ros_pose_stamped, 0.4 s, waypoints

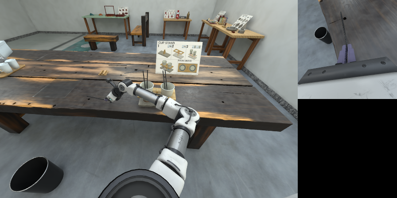R 841 150 54, 36 65 -67, 88 -48 1, 5. Base. Camera 251 -17 563, 71 -15 -68, -21 -98 0
pose: {position: {x: 0.8410, y: 0.1497, z: 0.0544}, orientation: {x: -0.785, y: -0.466, z: -0.353, w: 0.206}}
gripper: {position: 0.0048}
base: {forward: 0.0000, left: 0.0000, turn_left: 0.000}

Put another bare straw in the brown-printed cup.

pose: {position: {x: 0.8331, y: 0.1238, z: 0.1217}, orientation: {x: -0.703, y: -0.577, z: -0.412, w: 0.063}}
gripper: {position: 0.0000}
base: {forward: -0.0001, left: 0.0001, turn_left: 0.000}
